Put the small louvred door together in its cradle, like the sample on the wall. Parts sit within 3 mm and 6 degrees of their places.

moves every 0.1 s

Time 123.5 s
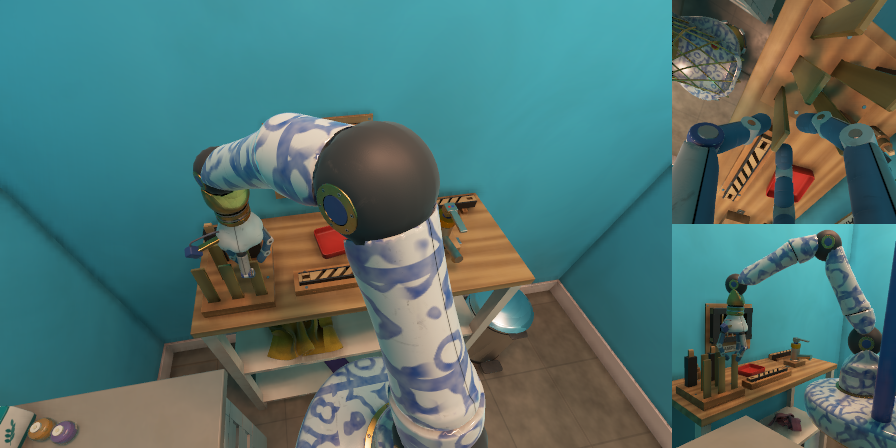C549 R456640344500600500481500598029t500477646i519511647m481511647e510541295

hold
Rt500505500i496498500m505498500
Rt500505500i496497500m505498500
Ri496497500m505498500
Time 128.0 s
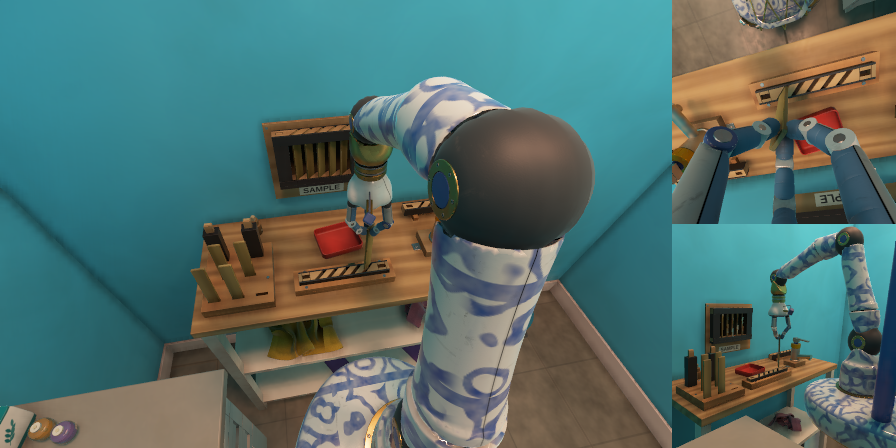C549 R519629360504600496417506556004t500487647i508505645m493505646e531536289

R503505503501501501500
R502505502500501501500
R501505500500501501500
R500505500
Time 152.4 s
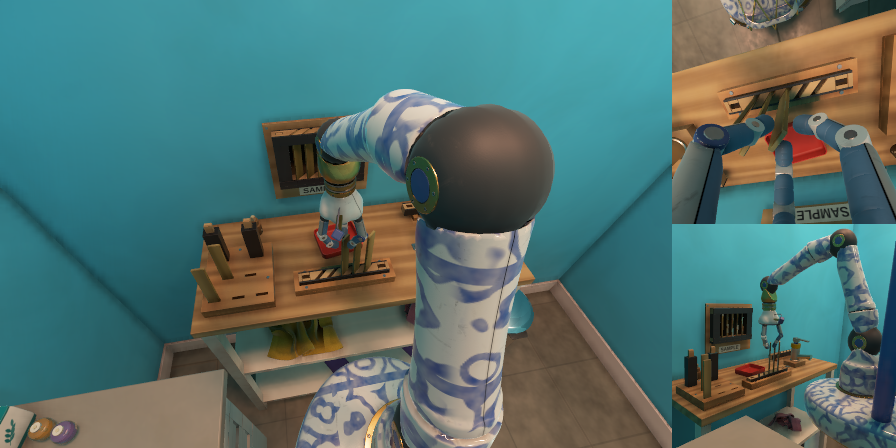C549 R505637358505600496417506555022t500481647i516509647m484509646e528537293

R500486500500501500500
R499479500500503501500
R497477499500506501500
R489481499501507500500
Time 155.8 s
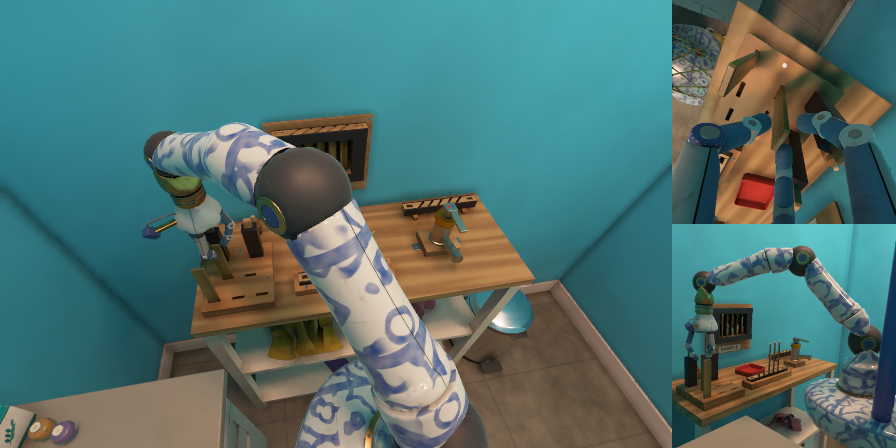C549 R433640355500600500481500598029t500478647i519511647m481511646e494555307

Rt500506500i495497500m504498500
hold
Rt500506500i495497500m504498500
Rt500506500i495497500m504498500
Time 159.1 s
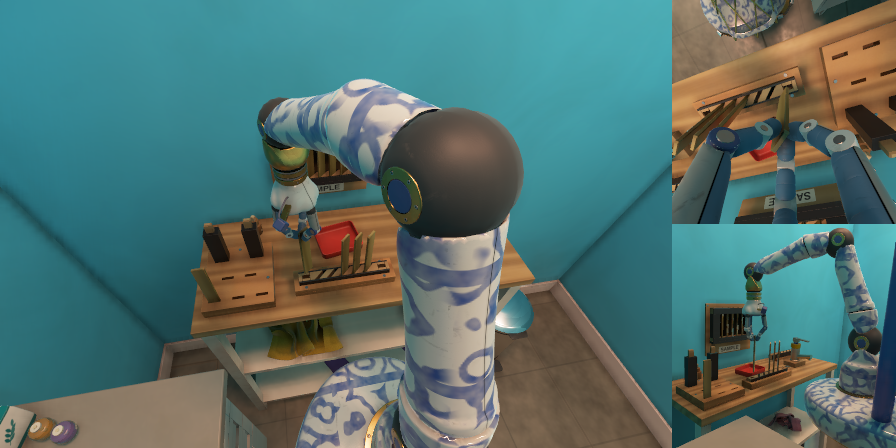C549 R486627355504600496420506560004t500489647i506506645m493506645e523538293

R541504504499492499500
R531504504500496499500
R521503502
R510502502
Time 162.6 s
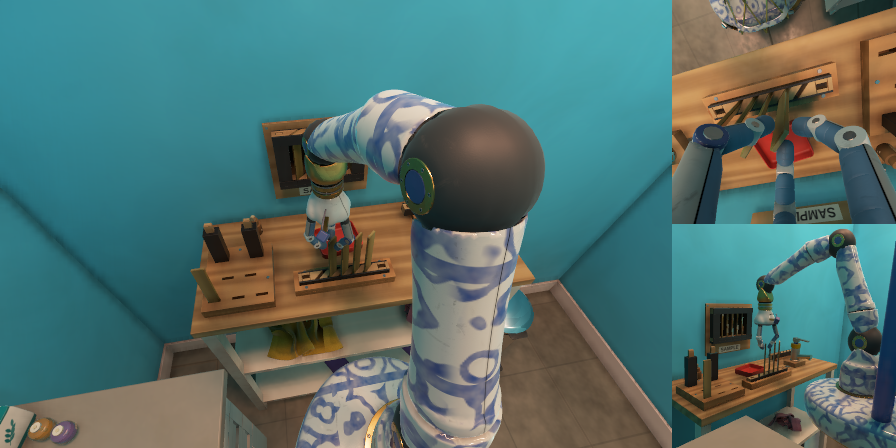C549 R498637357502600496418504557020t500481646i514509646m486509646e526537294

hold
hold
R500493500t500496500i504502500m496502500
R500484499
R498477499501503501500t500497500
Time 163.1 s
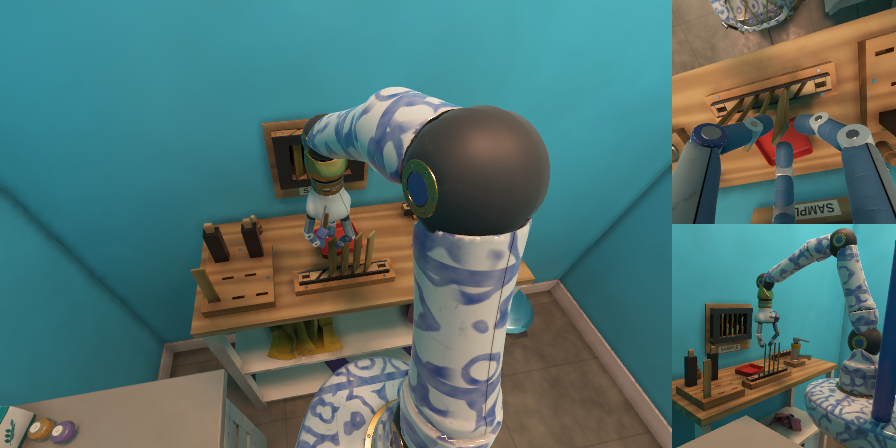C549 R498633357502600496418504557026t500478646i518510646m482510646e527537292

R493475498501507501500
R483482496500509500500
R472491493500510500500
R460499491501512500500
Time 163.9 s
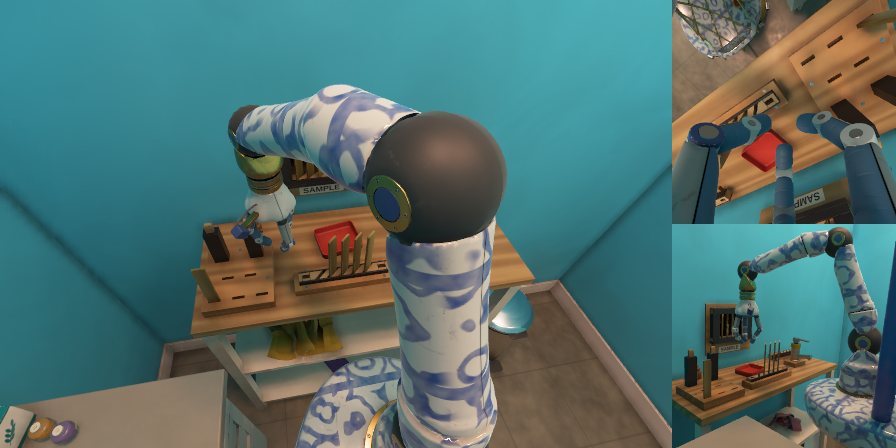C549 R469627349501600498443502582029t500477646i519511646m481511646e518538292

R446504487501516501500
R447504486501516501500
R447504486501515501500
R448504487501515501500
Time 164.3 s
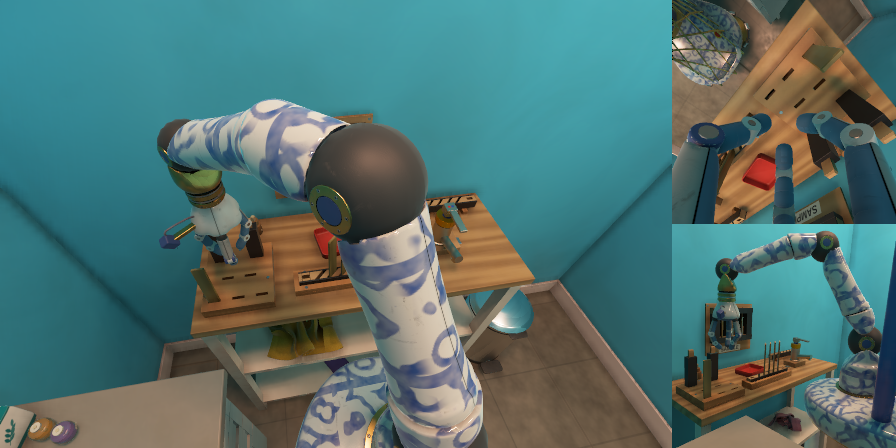C549 R445629343501600499464501593029t500478646i519511646m481511646e506543297

R452504488501514501500
R465503491501511501500
R478502495501507501500
R490501498500503501500
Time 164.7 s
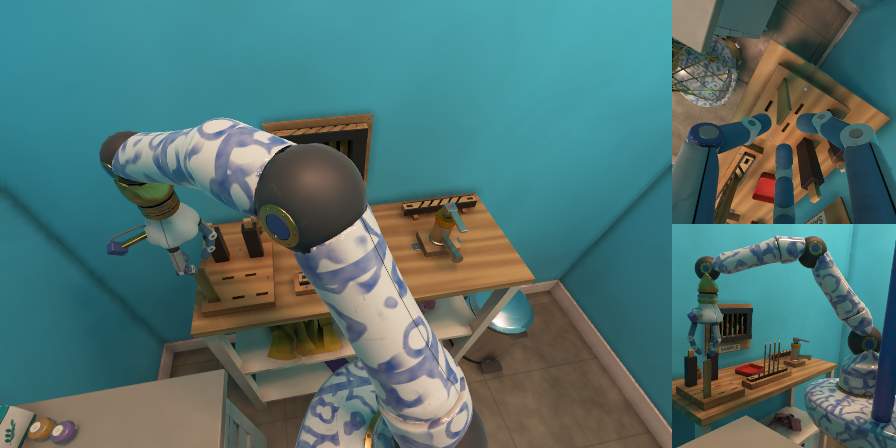C549 R429630339501600500480500598029t500478646i519511646m481511646e496549298

hold
hold
hold
R501504500
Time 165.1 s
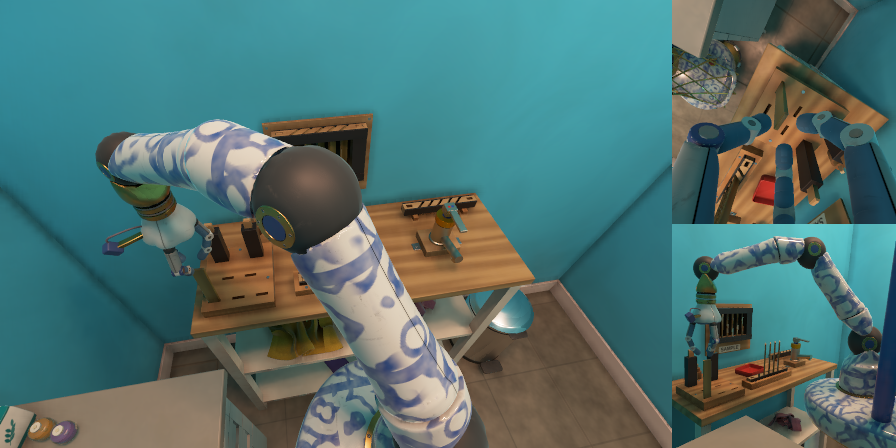C549 R428630339500600500481500598029t500478646i519511646m481511646e496549299

R502509501
R502515501
R501519501
R501517500
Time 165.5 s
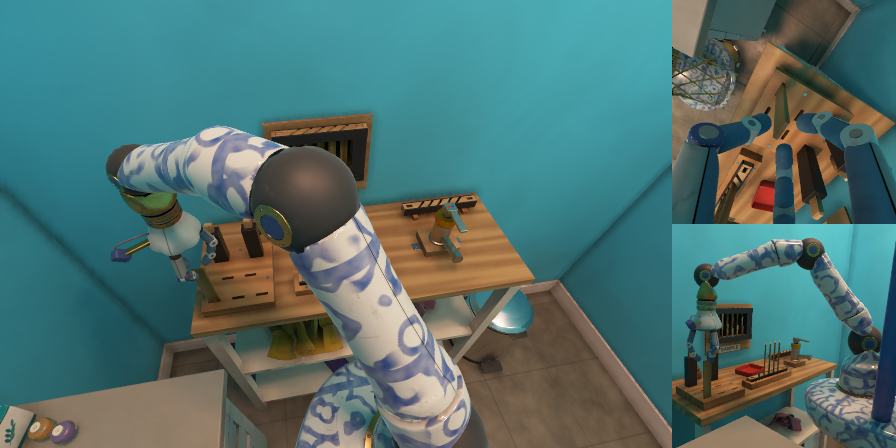C549 R429637339500600500481500598029t500478646i519511646m481511646e495550300

R500511500
R500505500
hold
hold
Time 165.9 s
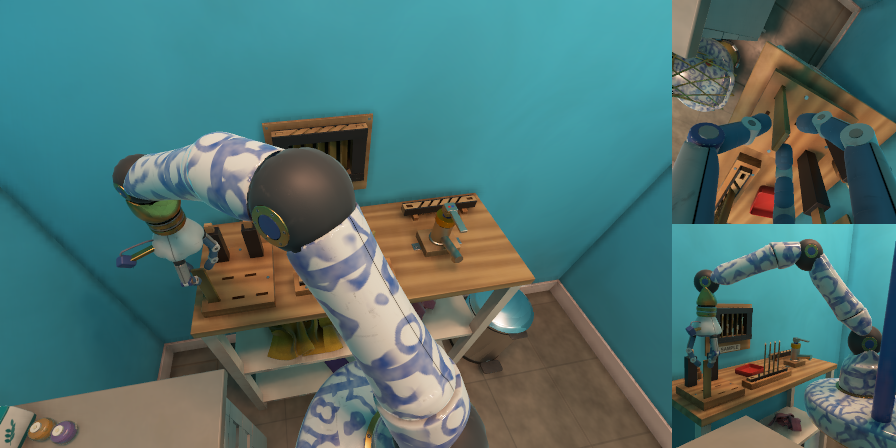C549 R429640339500600500481500598029t500478646i519511646m481511646e495551300

hold
Rt500505500i496498500m503498500
hold
hold
Rt500505500i496498500m503498500
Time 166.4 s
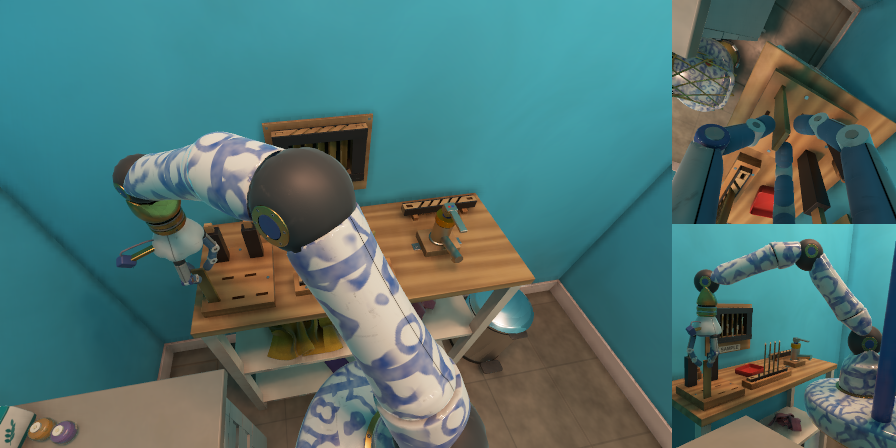C549 R429640339500600500481500598021t500482646i516509646m483510646e495551300

Ri496498500m503498500
Rt500504500i496498500m503498500
Rt500505500i496497500m503498500
Ri496497500m503498500
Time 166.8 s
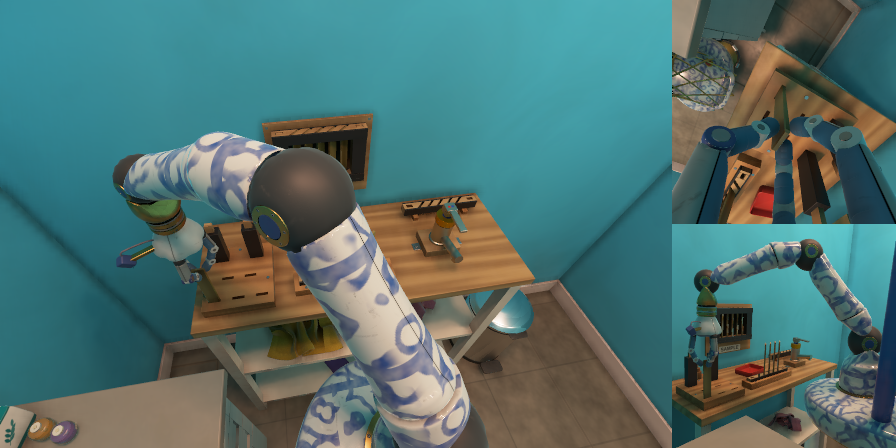C549 R429640339500600500481500598014t500486646i513508646m486508646e495551300

Ri496497500m503498500
Rt500499500i501500500m504498501
Ri501500499m504497500
Rm505497499
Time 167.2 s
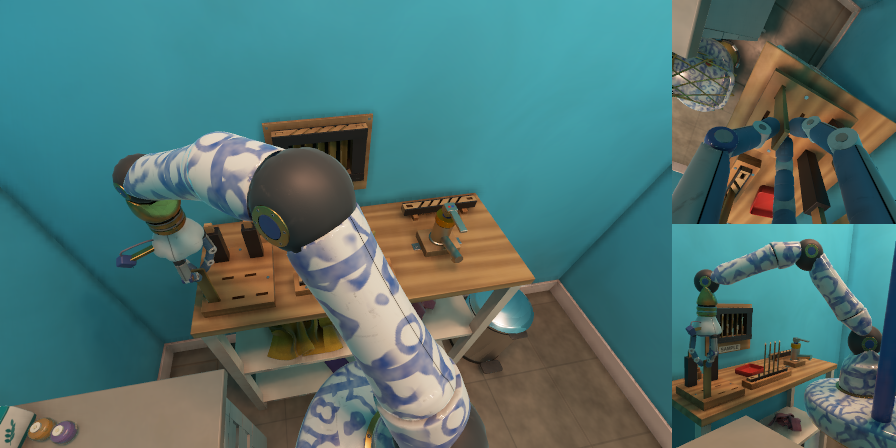C549 R429640339500600500481500598010t500486647i511507647m489507647e495551300

Rt500502499i499499499m501499499
Rt500506498i495496498m504497498
Rt500509496i490494496m507495496
Ri492495496
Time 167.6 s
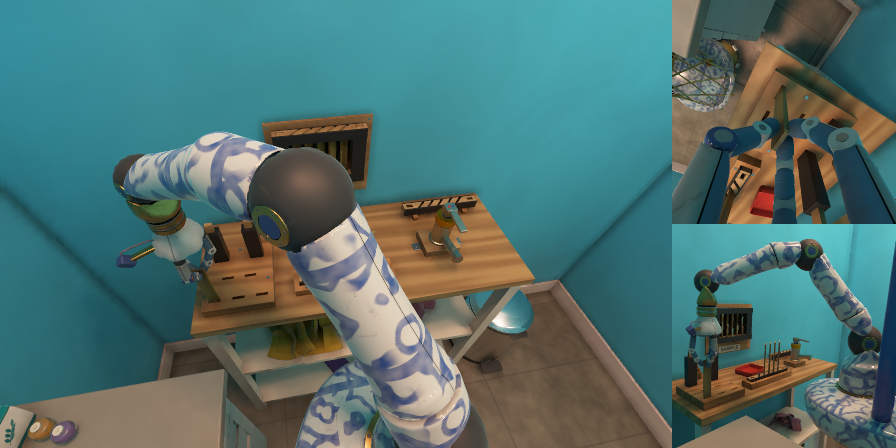C549 R429640339500600500481500598007t500487647i510506646m492506647e495551300

Rt500508496m506494496
Rt500507497i497495498m504494497
hold
hold
R500493500
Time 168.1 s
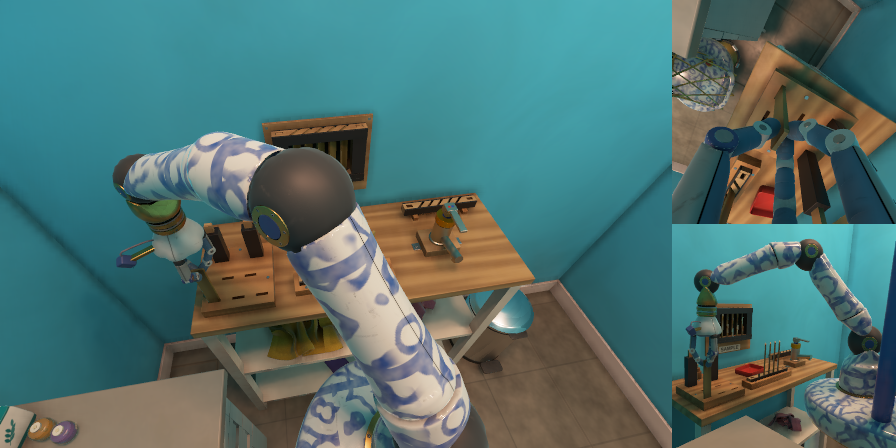C549 R429640339500600500481500598004t500487647i507505645m493505646e495551300

R500486500
R500482500
R501479500500499500500i498495498m503493497
R505477501500495500500
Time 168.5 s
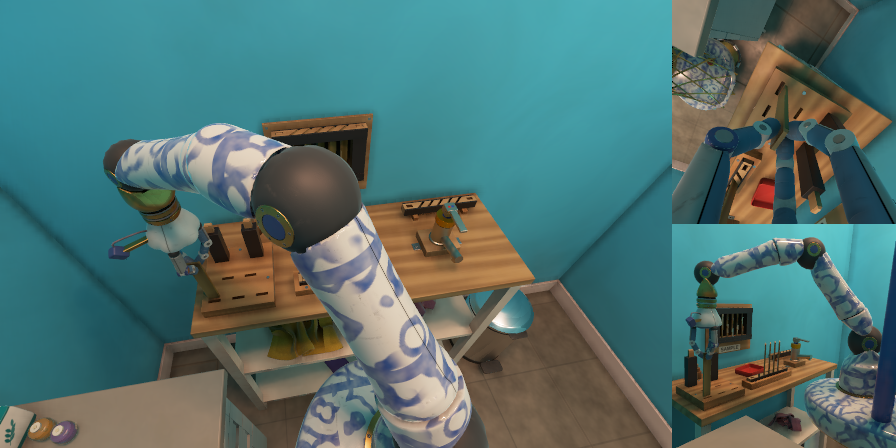C549 R429632339500600500480500598004t500487647i507505645m493505646e496549299

R511477503499491500500
R521484506499488500500
R530494508499486499500
R538498510499485499500
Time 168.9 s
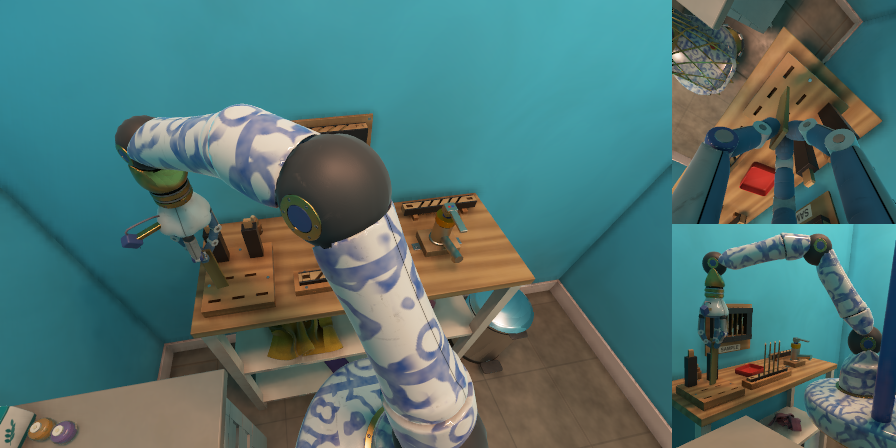C549 R438626342500600499463501593004t500487647i507505645m493505646e503545298

R542500511499483499500t500509496i499495498m502494497
R544501512498482499500
R544501512498483499500
R544500512499483499500
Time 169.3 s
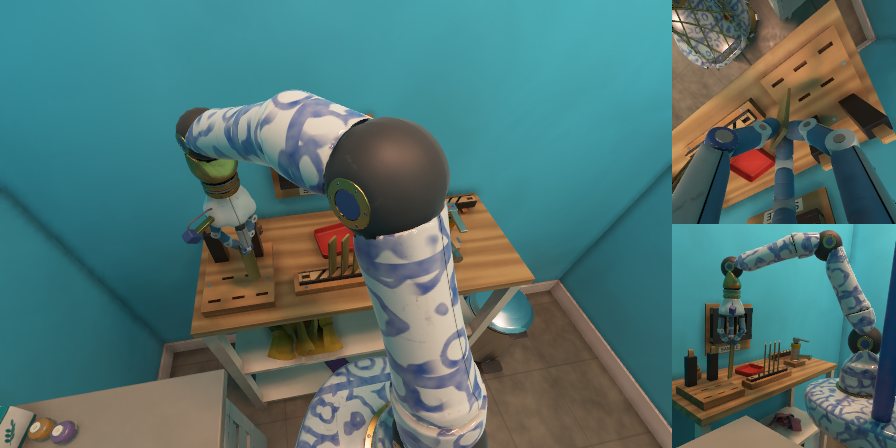C549 R457626347501600497440503580004t500487647i507505645m493505645e513541296

R544500511499482499500
R544501511499482499500
R544501512499483499500
R543503511499487498500
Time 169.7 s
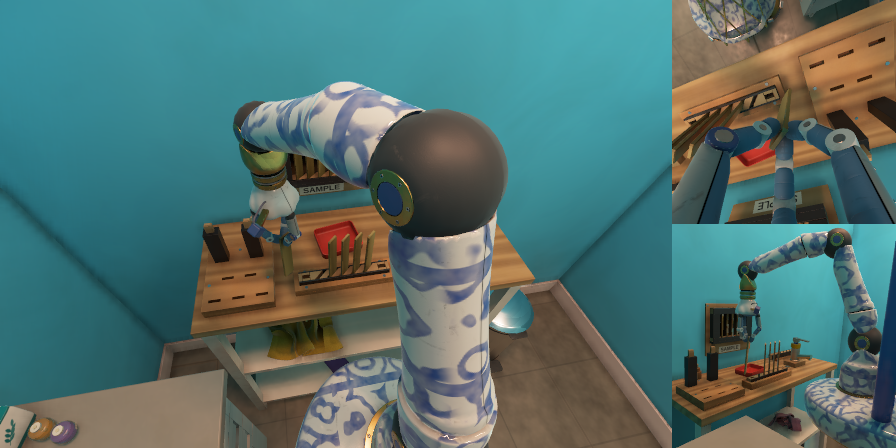C549 R476626352502600496421504561004t500487647i507505645m493505645e521538293

R540504509499492498500t500509495i500494498m502494498
R531505506500496499500
R521504504
R510502502t500508496i495497497m506496496
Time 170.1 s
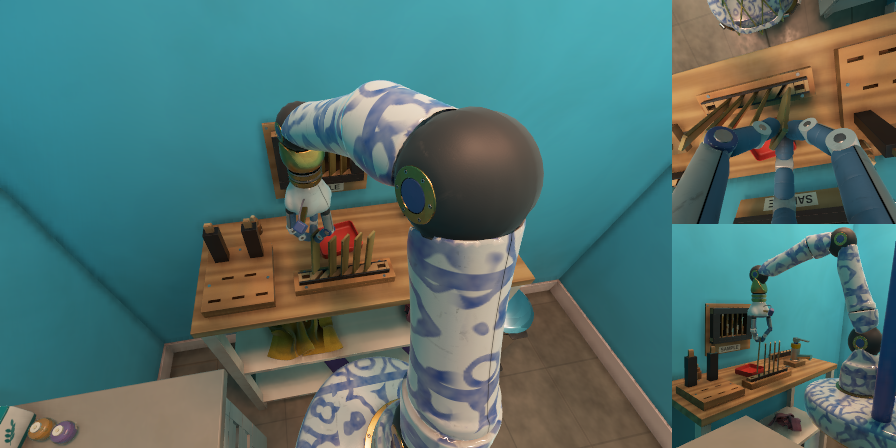C549 R490628355503600496417505555004t500487647i508504645m493504646e525537292

hold
hold
hold
hold
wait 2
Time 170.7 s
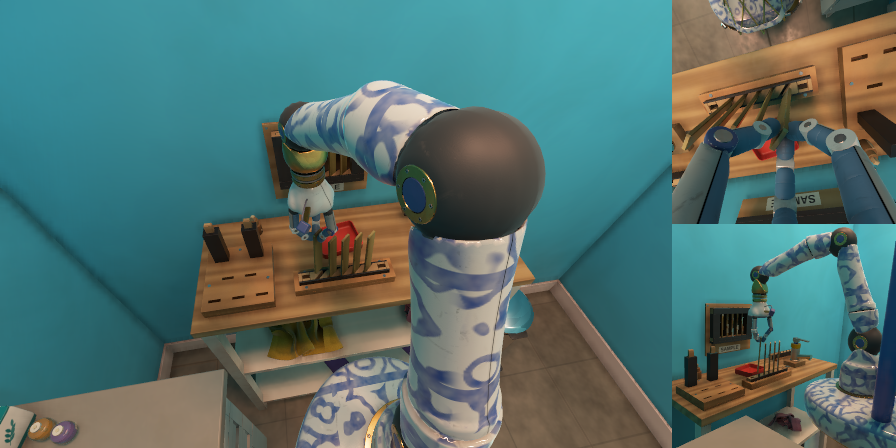C549 R491629355504600496417505555003t500487647i507505645m494505645e525537292

R501502501499500499500
R501504502498501498500
R500505502498501498500
R500505500
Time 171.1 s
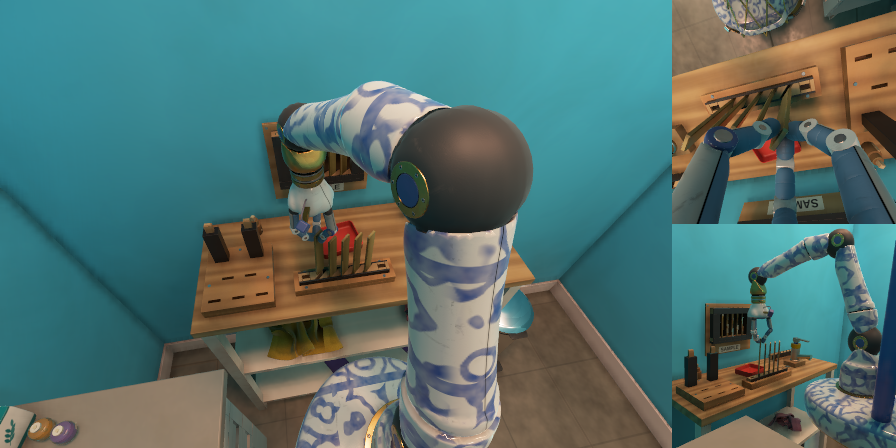C549 R491630356506600494417508556003t500487647i507505645m494505645e524538294

R501505499
R500505500
R500505500
R500505500
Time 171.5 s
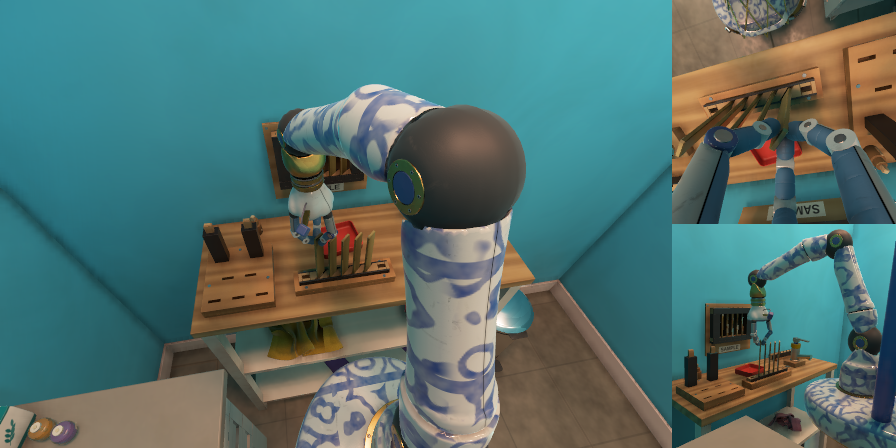C549 R491633356506600494417508556003t500487647i507505645m494505645e524538295

R500507500
R500509500
R500508500
R500506500
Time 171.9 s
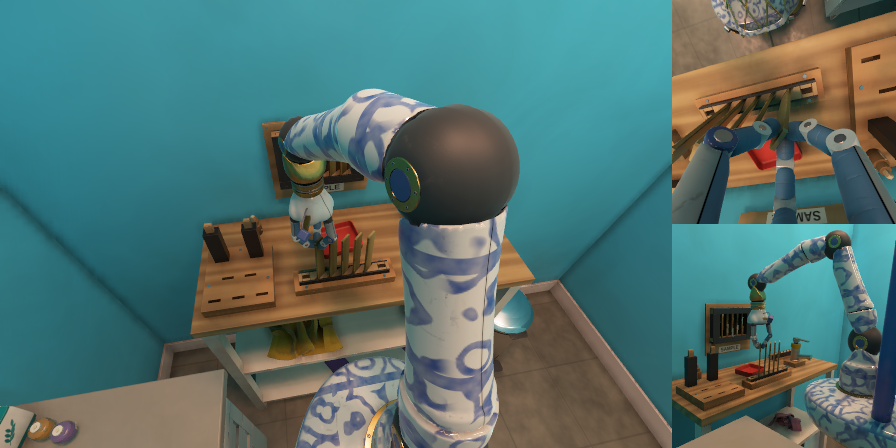C549 R491636356506600494417508556003t500487647i507505645m494505645e524539296

R500503500
R500501500
hold
hold
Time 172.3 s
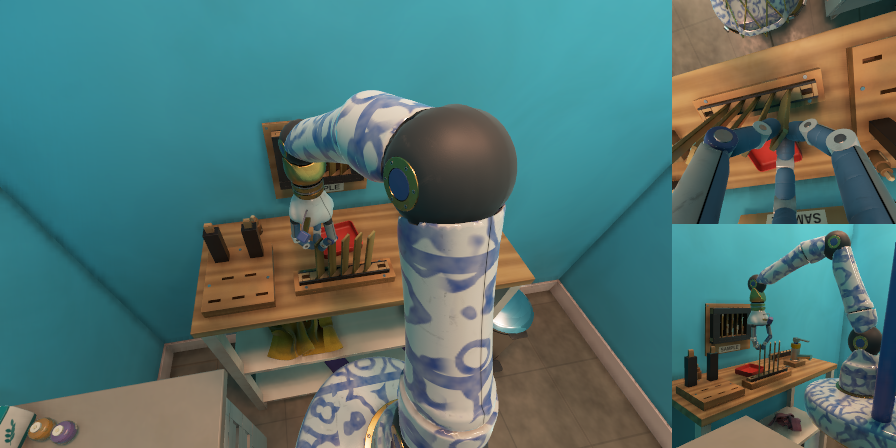C549 R491637356506600494417508556003t500488646i507505645m494505645e524539297

Rt500505498i496496498m503496498
Rt500502499i499499499m501499499
Rt500499500i501500500m499500500
Rt500499500i501501500m499501500
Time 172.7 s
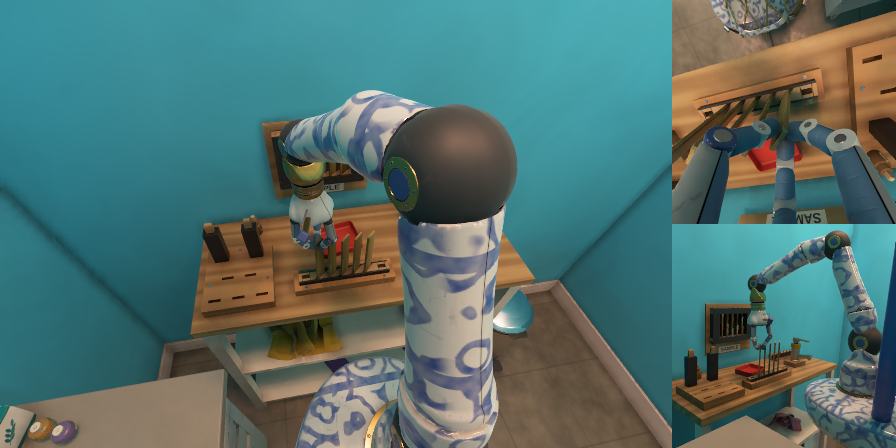C549 R491637356506600494417508556005t500487647i507506645m493506645e524539297

Rt500498500i502501500m498501500
Rt500498500i502501500m498501500
Rt500495499i506503500m493503500
Ri506503501m493503501
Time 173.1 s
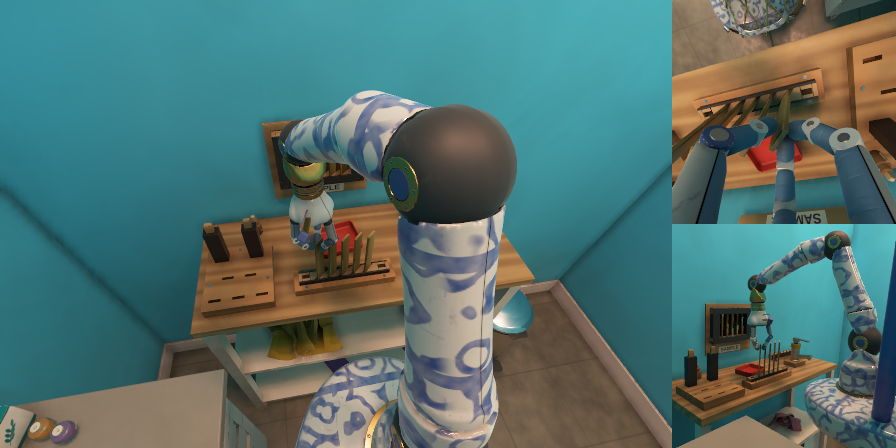C549 R491637356506600494417508556011t500484647i510507645m491507645e524539297

Rt500497500i506502502m493502501
Rm496501501
hold
Ri501500500
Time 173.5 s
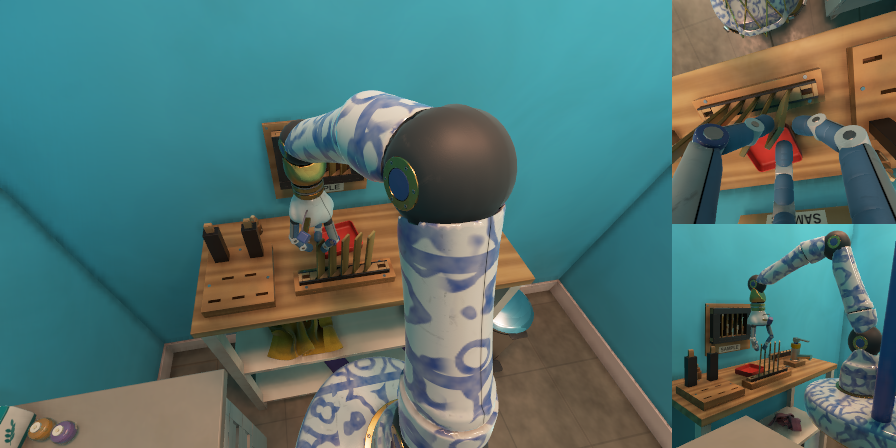C549 R491637356506600494417508556021t500481647i515509647m485509646e524539297

hold
hold
R500493500t500495500i506503501m494503501
R500485500500499500500t500489500i510506501m490506501
R499479500500495500500t500485500i514508500m486508500
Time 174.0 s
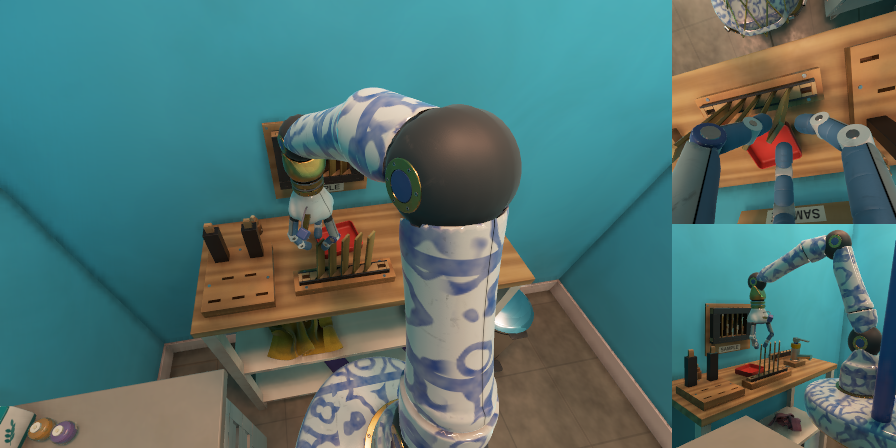C549 R491634356506600494417508555030t500476647i520511647m480511647e524538295

R496476501500491500500
R488481505500488501500
R478489510500487502500
R470497513501485501500
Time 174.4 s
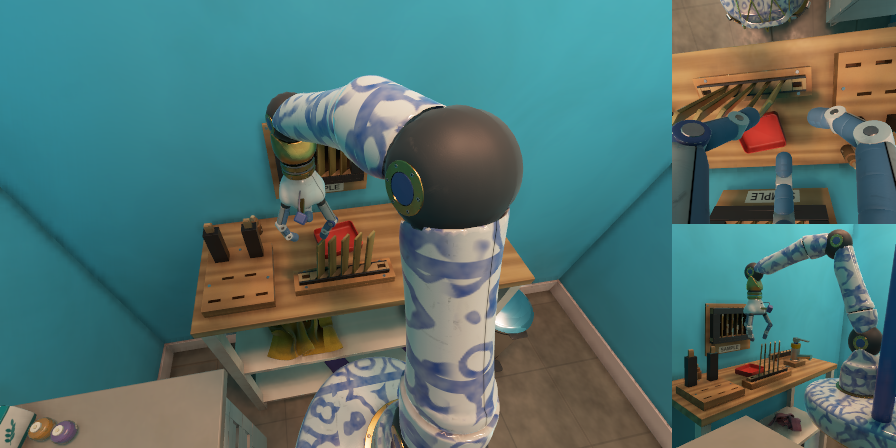C549 R485626358505600495409507540053t500465647i530517646m470517646e523539296

R467502514501483501500
R465504514501483502500
R464504516501483503500
R464504515501482502500
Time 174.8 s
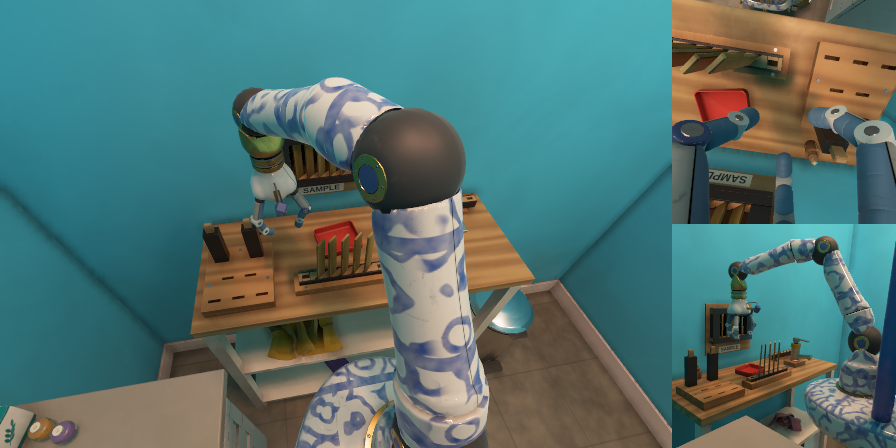C549 R470627365504600497401504515054t500465647i530517646m470517646e517544305

R465504515501482502500
R464504515501483503500
R467503514502484502500
R474502511502488502500
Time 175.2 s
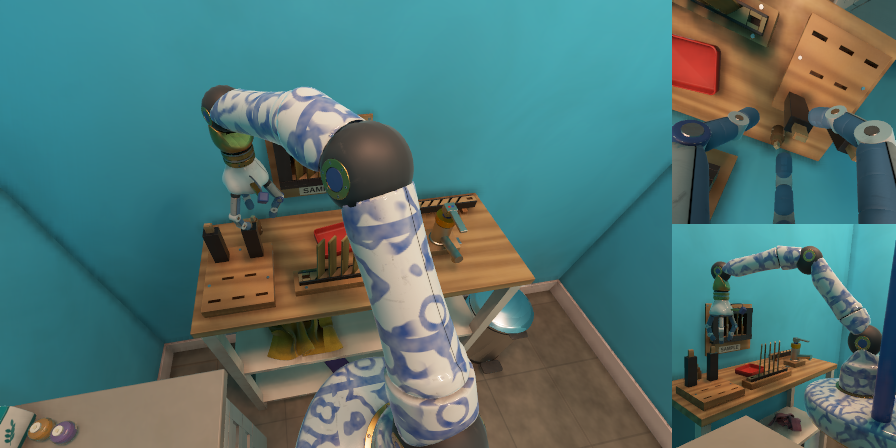C549 R454629371502600499401502489054t500465647i530517646m470517646e509553314

R483502507501492501500
R493501504500496501500
R498500501
hold
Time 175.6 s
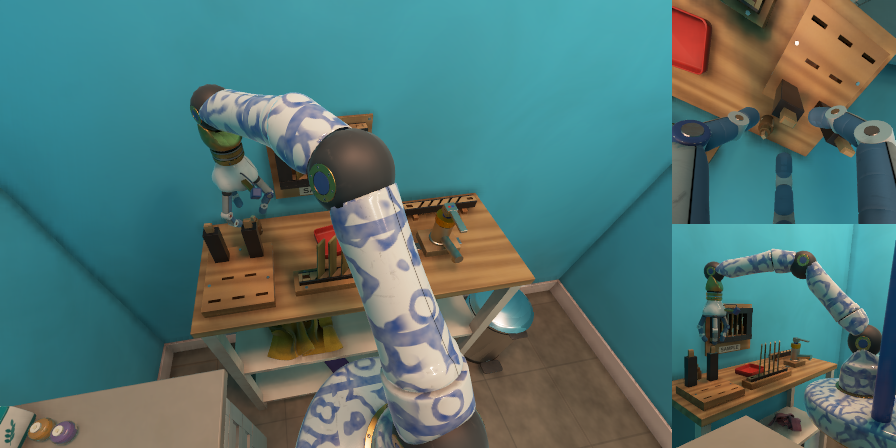C549 R450629373501600499402501481054t500465647i530517646m470517646e506556317

hold
R501504500
R501510500501499500500
R501516500
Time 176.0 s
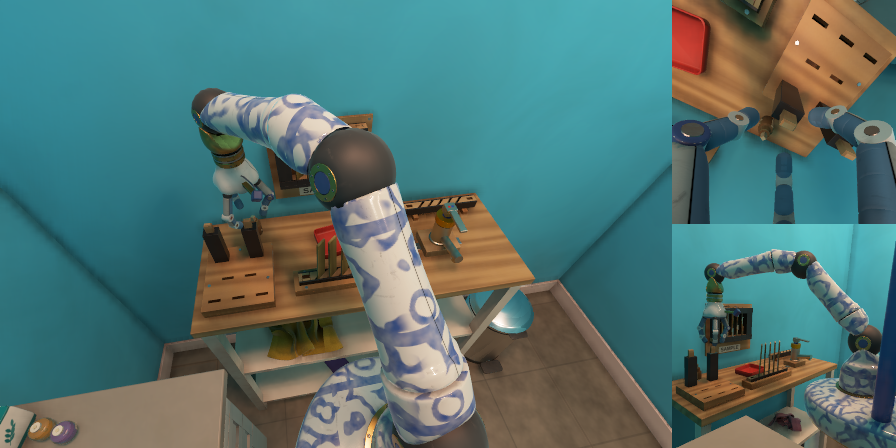C549 R450631373501600500402501481054t500465647i530517646m470517646e507556317

R501520500
R501524500
R500524500
R500518499
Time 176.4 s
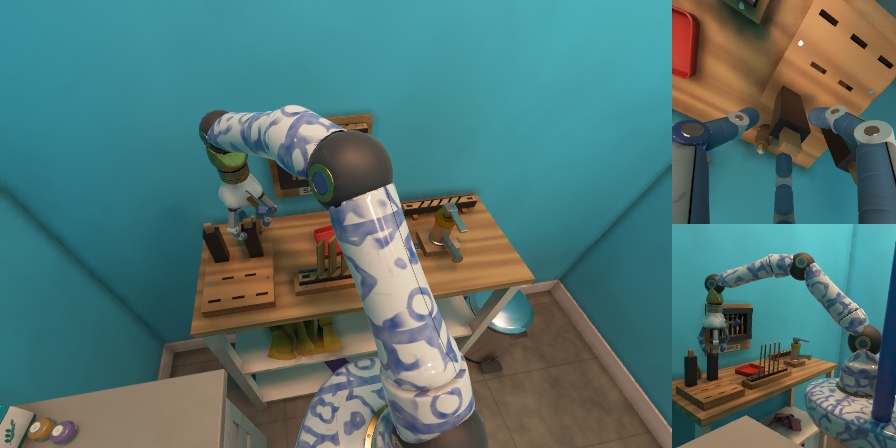C549 R450641373501600500402501480054t500465647i530517646m470517646e506558318

R500512499
R500506500
hold
hold
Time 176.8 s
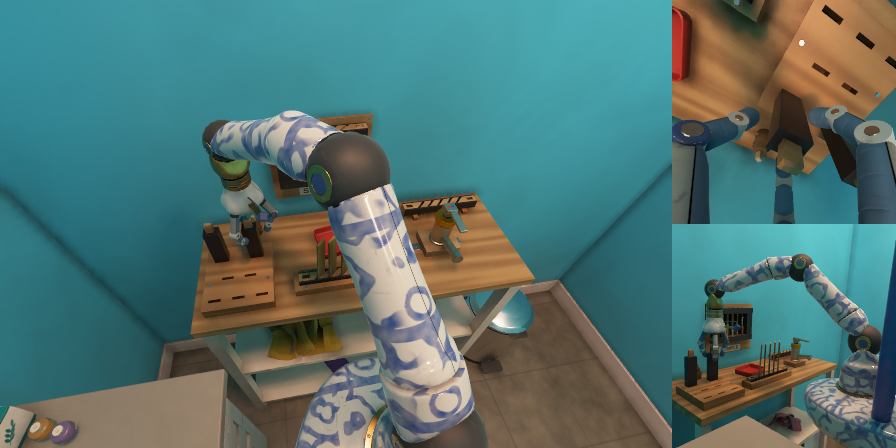C549 R450645373501600501402501480054t500465647i530517646m470517646e506558319

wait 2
Rt500503500i498499500m502499500
Rt500505500i496498500m504498500
Rt500505500
Rt500505500i496498500m504498500
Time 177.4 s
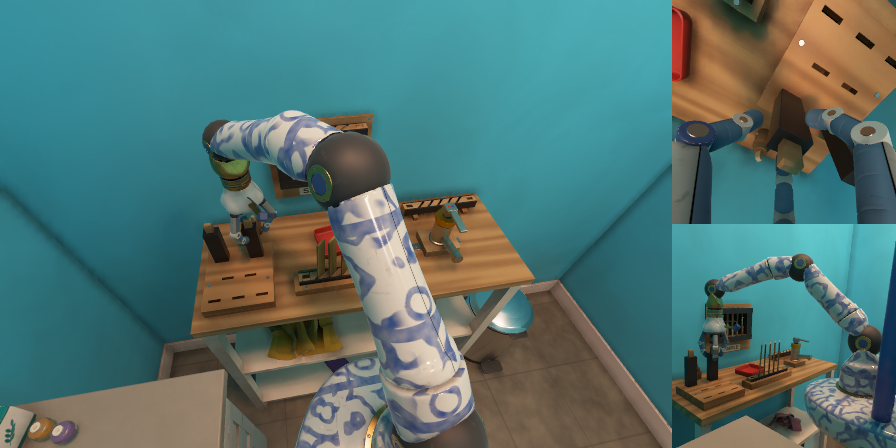C549 R450645373501600501402501480046t500470647i527516646m473516646e506558319

Rt500505500i496498500m504498500
Rt500505500i496498500m504498500
Rt500505500i496498500m504498500
Rt500505500i496498500m504498500
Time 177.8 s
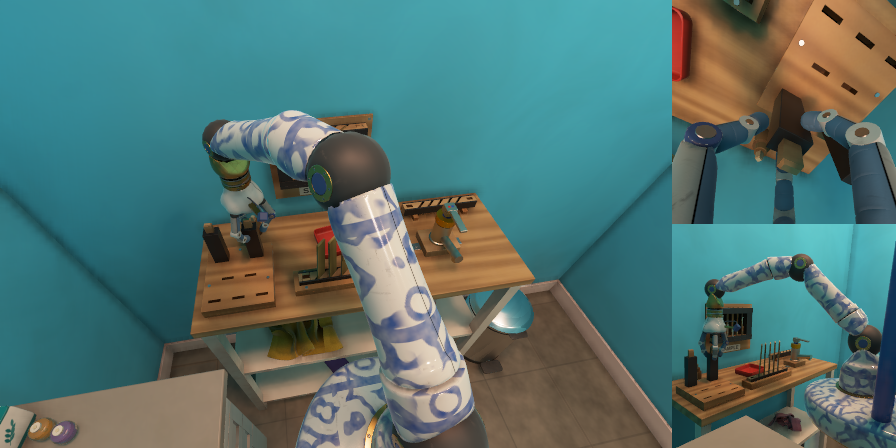C549 R450645373501600501402501480036t500476647i523513646m477513646e506558319

Rt500505500i496497500m504498500
Rt500505500i496497500m504498500
Rt500505500i496497500m504498500
Rt500505500i498499500m499500500
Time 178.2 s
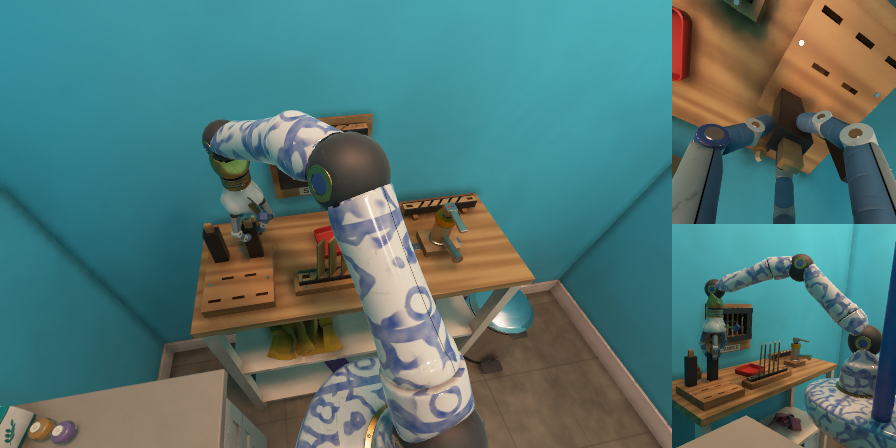C549 R450645373501600501402501480027t500481647i520511647m480512647e506558319

Rt500501500m501499500
Rt500503498i494497497m506497497
Rt500505497i490495495m511494495
Rt500507496i490495495
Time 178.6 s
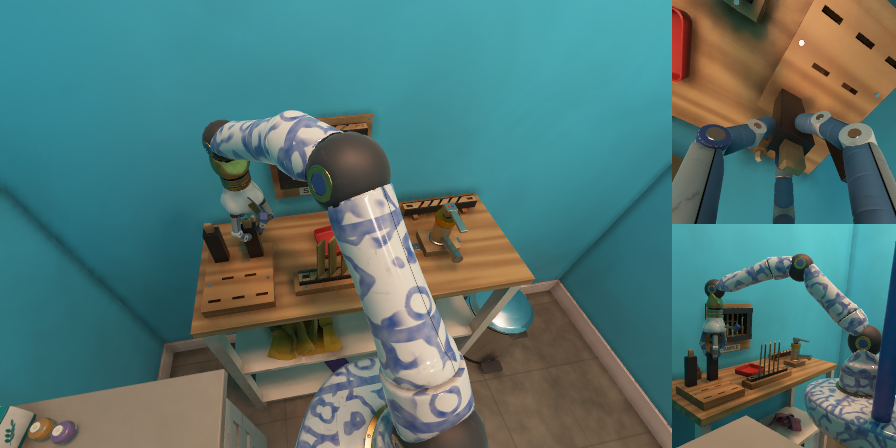C549 R450645373501600501402501480024t500483646i519510646m481511646e506558319

Rt500506497m509495496
hold
hold
R500493500
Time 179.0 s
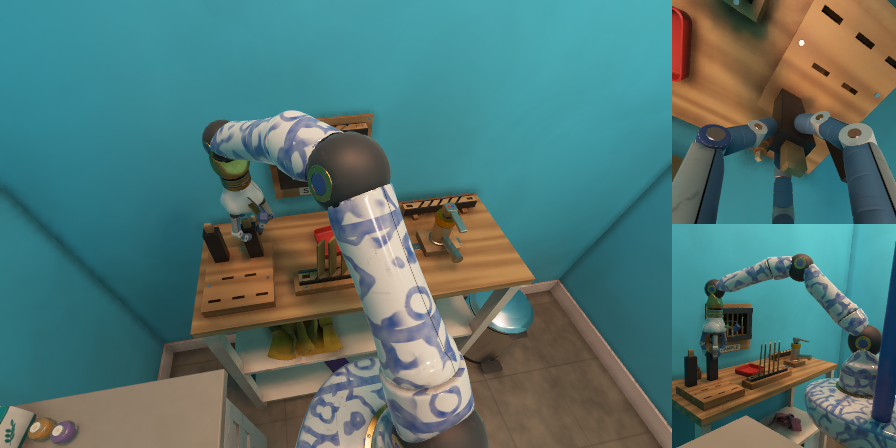C549 R450644373501600500402501480023t500484645i518510646m481510646e506558319

R501486500
R501478500
R502473500m510497496
R510469500500500501500
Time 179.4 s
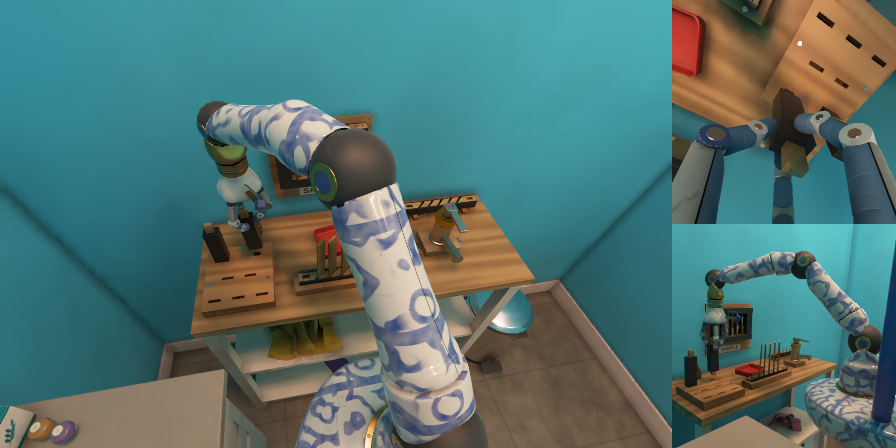C549 R451634373500600501402500480022t500485645i518509646m481510646e507556317

R521470501
R533479503t500504499
R542491504
R548498504i490497496
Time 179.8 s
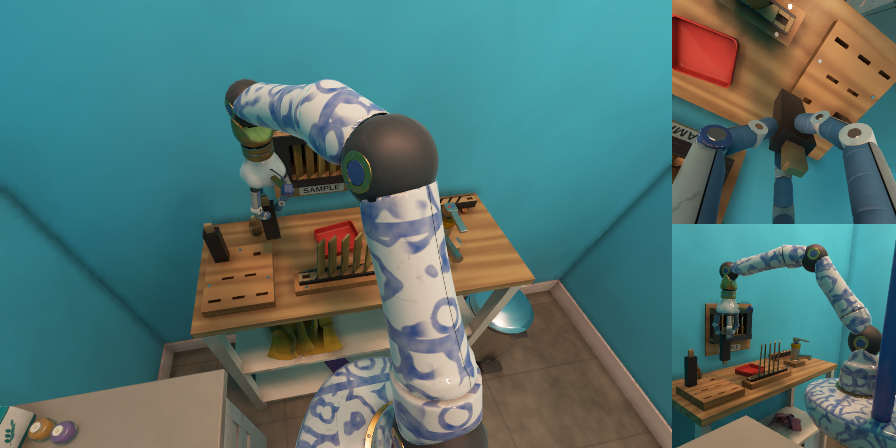C549 R466627374499600501402499480022t500485646i518509646m481510646e516549313

R551499504500501500500
R553500504
R553501503
R553501504
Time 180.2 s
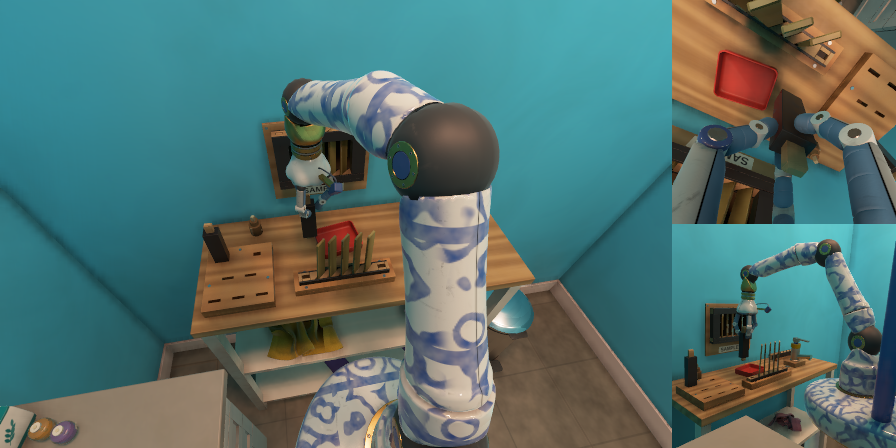C549 R490627376499600501402499481022t500485646i518510646m481510646e526544307

R553500504500500500500m511498496
R552501504
R552501504
R553501504t500503498
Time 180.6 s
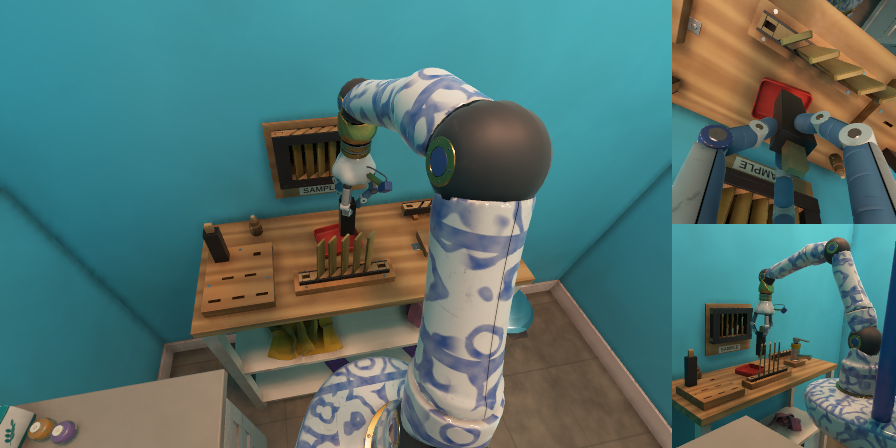C549 R513628378498600501402498481022t500485645i519510646m481511646e534541303

R551500503
R545501501499501500500
R536501498t500503499
R525502489500500500500i489497496
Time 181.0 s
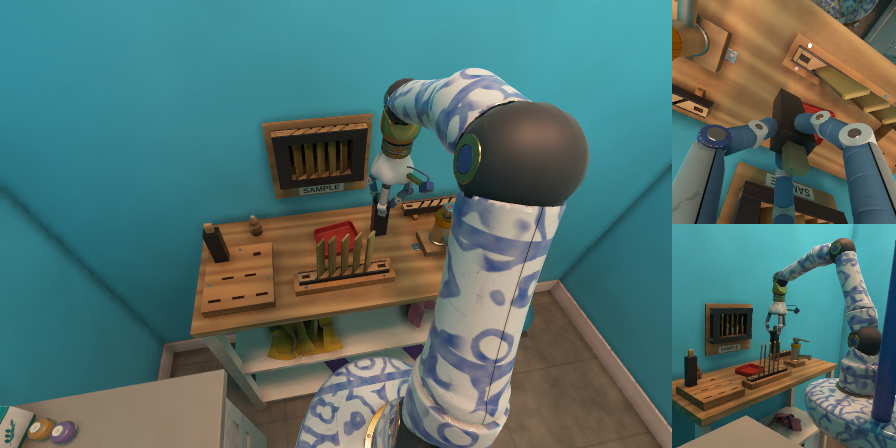C549 R531629378497600500402498482022t500485645i519509646m481511646e540541302

R514504478
R506508471
R501512470
R498513476
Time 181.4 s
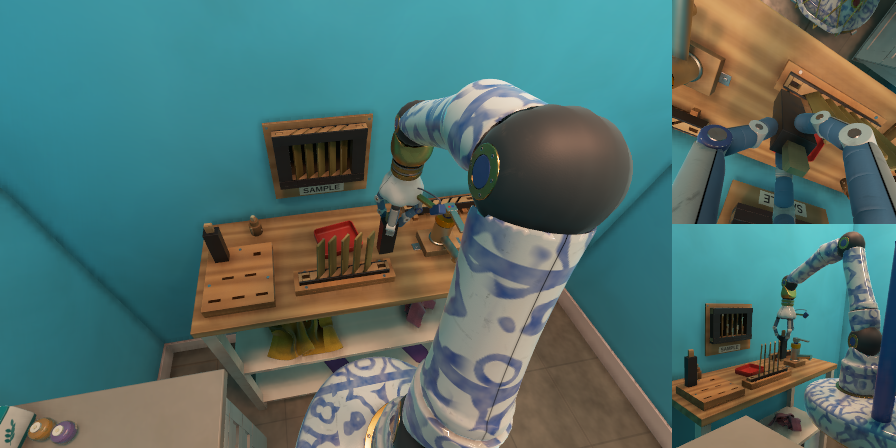C549 R534633366498600501402498482022t500485645i519510646m481511646e540537293

R498512485
R499507494
hold
hold
Rt500502499i488497496
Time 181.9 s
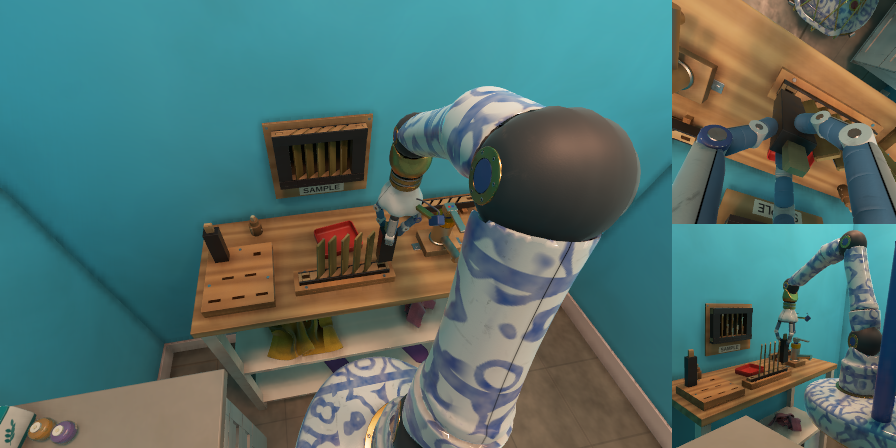C549 R533636364498600501402498482022t500485645i519510646m481511646e539536291

Rm511497496
hold
Ri489498495
hold
